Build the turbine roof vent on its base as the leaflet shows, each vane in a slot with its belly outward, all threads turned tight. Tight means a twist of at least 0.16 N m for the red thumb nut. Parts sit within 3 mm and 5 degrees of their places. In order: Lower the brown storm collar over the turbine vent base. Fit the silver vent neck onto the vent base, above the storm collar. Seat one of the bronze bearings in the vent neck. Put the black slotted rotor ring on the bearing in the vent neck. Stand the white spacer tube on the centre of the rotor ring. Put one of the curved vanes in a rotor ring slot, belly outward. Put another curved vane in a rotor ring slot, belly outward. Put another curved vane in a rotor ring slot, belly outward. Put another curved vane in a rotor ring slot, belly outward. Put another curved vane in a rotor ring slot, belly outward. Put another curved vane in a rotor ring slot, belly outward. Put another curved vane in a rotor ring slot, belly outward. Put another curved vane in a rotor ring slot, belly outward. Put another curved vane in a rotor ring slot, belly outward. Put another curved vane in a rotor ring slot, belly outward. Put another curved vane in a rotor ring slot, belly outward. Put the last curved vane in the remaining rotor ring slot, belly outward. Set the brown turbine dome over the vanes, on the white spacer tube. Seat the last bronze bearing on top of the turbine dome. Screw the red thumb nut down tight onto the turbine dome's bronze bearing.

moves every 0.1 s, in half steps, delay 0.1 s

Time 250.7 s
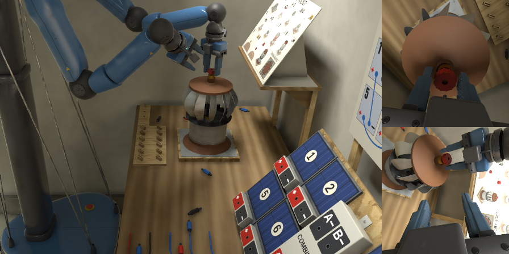C530 R507619567548559565545420540052e417633538 L524646606500600500411500546042e448602629

L499498498500392500500
L500500500500392500500
L500500500500392500500
L498498501500390500500
L498498501498390501500
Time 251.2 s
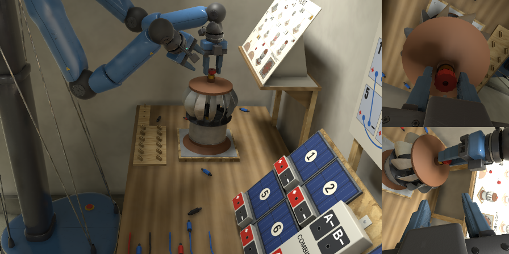C530 R507619567548559565545420539052e417633538 L524646606500600500415500447042e448602629

L500500500498392501500
L500500500501392502500
L500498500501392502500
L499498498500390500500
L500500500500390500500
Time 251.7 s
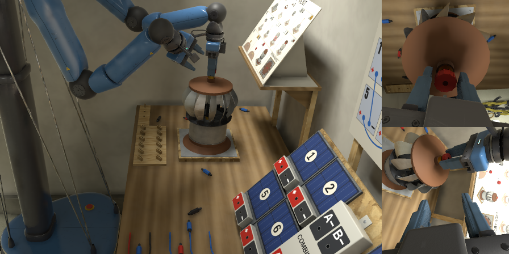C530 R507619567548559565545420539052e417633538 L524646606500600500503500400042e448602629

L498500501500392500500
L498498501500392500500
L500500500500392500500
L500500500500390500500
L500500500500390500500
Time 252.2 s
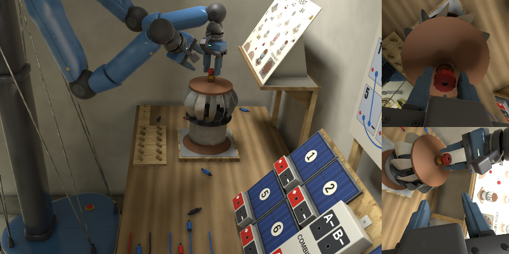C530 R507619567548559565545420540052e417633538 L524646606500600500588500452042e449602629

L500500500500392500500
L500498500500392500500
L499498498500392500500
L499500498500392500500
L498500501500390500500
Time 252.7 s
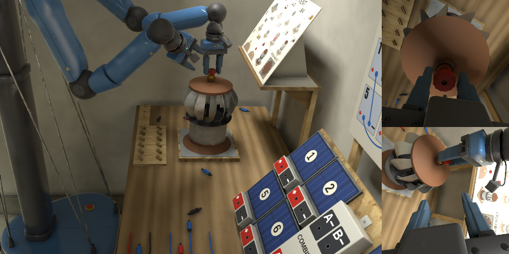C530 R507619567548559565545420540052e417633538 L524646606500600500586500551042e449601629

L498500501500398500500
L500498500500438500500
L500498500500478500500
hold
hold
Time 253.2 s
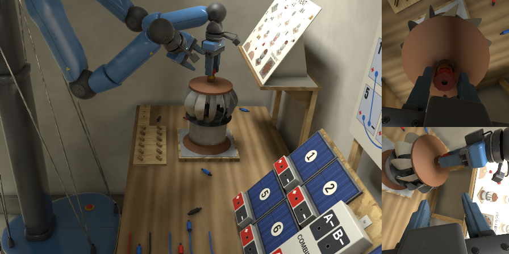C530 R507619567548559565545420540052e417633538 L524646606500600500551500586042e448602629

L500500500500502500460
L500500500500502500460
L500500500500500500460
hold
L498498501500500500467
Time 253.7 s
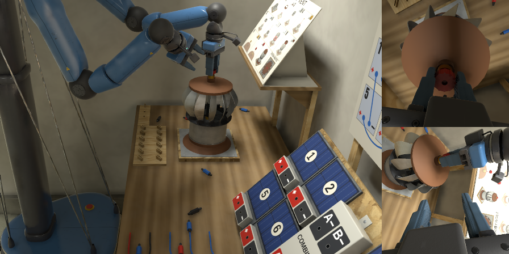C530 R507619567548559565545420539052e417633538 L524646606500600500551500586031e449601629

hold
L498498501500508500500
L498498501502546499500
L500498500502588499500
L500498500500606500500
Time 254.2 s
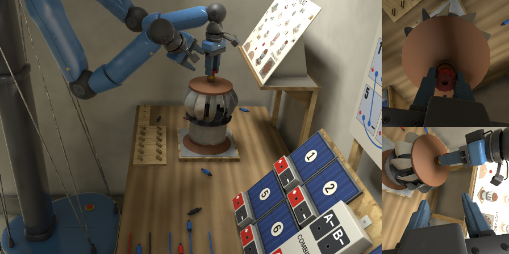C530 R507619567547559565545420539052e417633538 L523646606500600500578500563030e448602629

L501498502499608498500
L500498503499608498500
L500498503500608500500
L501498502499608498500
L501498502499610498500
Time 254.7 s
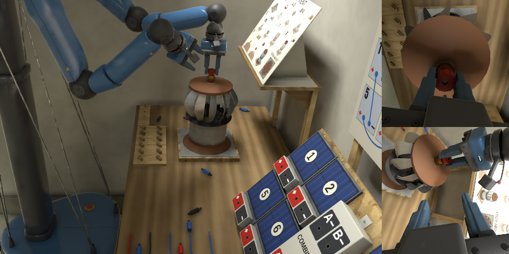C530 R507619566548559565545420539052e417633538 L523646606499600500594500465030e448602629

L501498502499610498500
L501498502499610498500
L501498502499608498500
L501498502499608498500
L501498502499610498500
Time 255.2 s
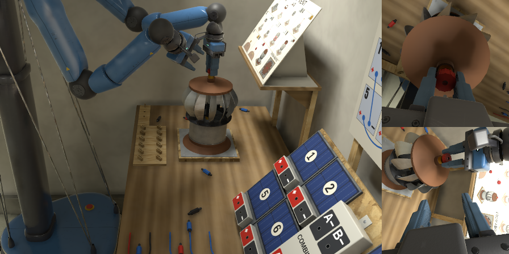C530 R507619567548559565545420539052e417633538 L523646606499600500517500402030e448602629

L501498502499610498500
L501500502499608498500
L501500502497608500500
L501498502498610501500
L500498500500610500500
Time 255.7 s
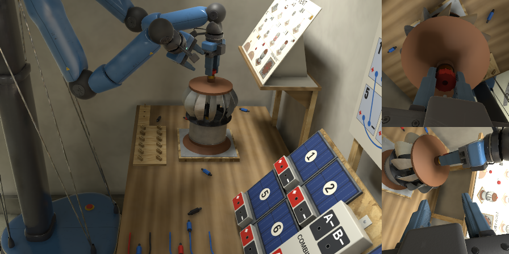C530 R507619567548559565545420539052e417633538 L523646606500600500424500436030e448602629

L500498500500608500500
L500498500500608500500
L500498500500610500500
L500498500500610500500
L500498500500610500500
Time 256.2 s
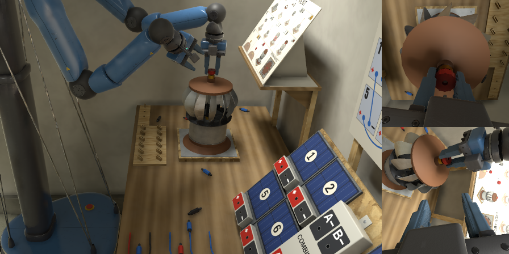C530 R507619567547559565545420540052e417633538 L523646606500600500406500533030e448602629

L500498500500608500500
L500498500500608500500
L500500500500610500500
L500500500500610500500
L500500500500602500500
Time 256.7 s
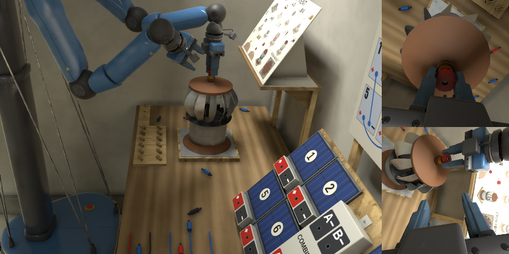C530 R507619567548559565545420539052e417633538 L524646606500600500481500598030e448602629

L500498500500562500500
L498498501500520500500
L498498501500504500500
hold
hold
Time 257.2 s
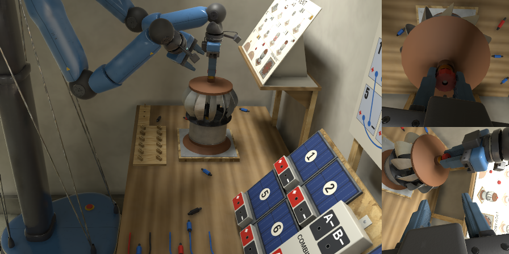C530 R507619567547559565545420539052e417633538 L524646606500600500509500600030e448602629

hold
hold
L500498500500500500511
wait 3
L498500501
hold
L500500500500474500500
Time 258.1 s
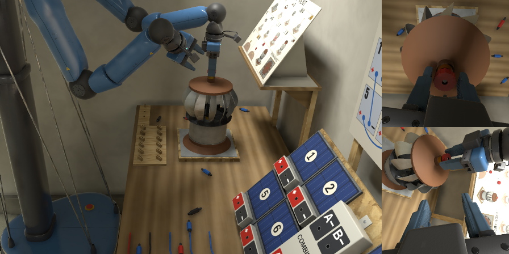C530 R507619567547559565545420540052e417633538 L524646606500600500509500600041e448602629

L500500500500430500500
L500500500500402500500
L498500501500394500500
L498498501500392500500
L499498498500390500500
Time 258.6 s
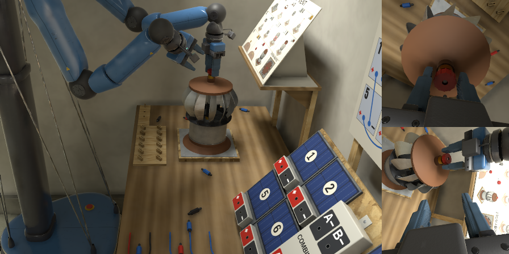C530 R507619567548559565545420539052e417633538 L524646606500600500438500579041e448602629

L499500498500390500500
L500500500500392500500
L500500500498392501500
L500498500498390501500
L498498501500390500500
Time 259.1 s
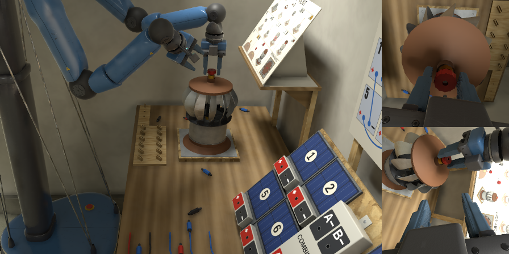C530 R507619567548559565545420539052e417633538 L524646606500600500401500486041e448602629

L498498501501392502500
L500500500501392502500
L500500500500390500500
L499500498500390500500
L500500500500392500500
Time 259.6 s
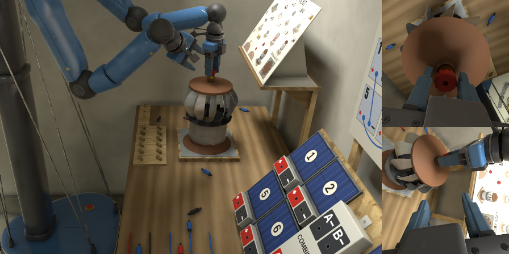C530 R507619567548559565545420539052e417633538 L524646606500600500463500407041e448602629

L500498500500392500500
L498498501500392500500
L500498500500392500500
L500500500500390500500
L500500500500390500500
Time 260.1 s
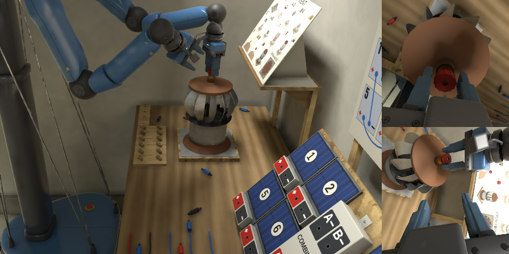C530 R507619567548559565545420540052e417633538 L524646606500600500561500421041e449601629

L498500501500392500500
L498498501500392500500
L499500498500392500500
L499500498500392500500
L500498500500390500500
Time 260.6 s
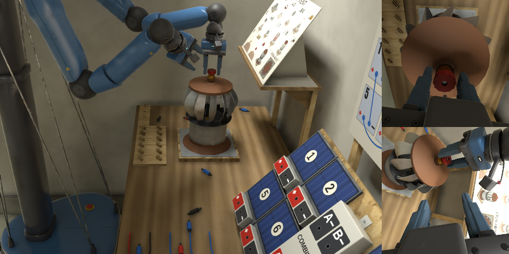C530 R507619567548559565545420540052e417633538 L524646606500600500599500512041e448602629

L500498500500390500500
L500500500500392500500
L500500500500416500500
L498500501500460500500
hold
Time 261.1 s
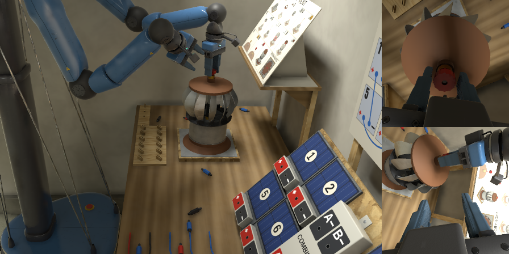C530 R507619567548559565545420539052e417633538 L524646606500600500551501586041e448602629

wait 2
L500498500500500500460
L500498500500500500460
L500500500500500500460
hold
L500498500500500500464
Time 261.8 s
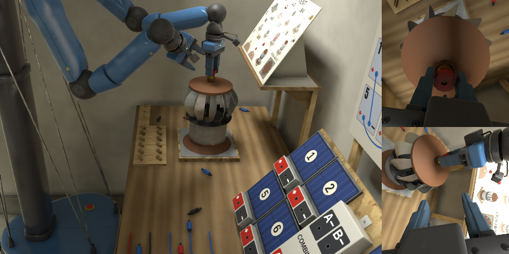C530 R507619567548559565545420539052e417633538 L523646606499600500551501586029e448602629

hold
L500498500502524499500
L500498500502568499500
L500498500500600500500
L500498503499608498500
